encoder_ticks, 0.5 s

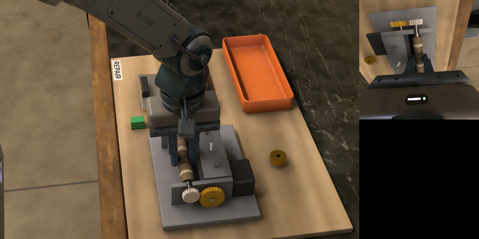R joints 28 27 40 120 -27 42 -57, 484 32 68, 0 -1 -100, -100 8 0, 21. Torso joints 507. Base. Camera 326 -644 784, 16 72 -67, 97 -22 0
2368,2360,2498,3410,1740,2521,1405,21,507,0,0,2048

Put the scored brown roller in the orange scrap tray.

2406,2324,2552,3378,1779,2590,1378,0,507,0,0,2048
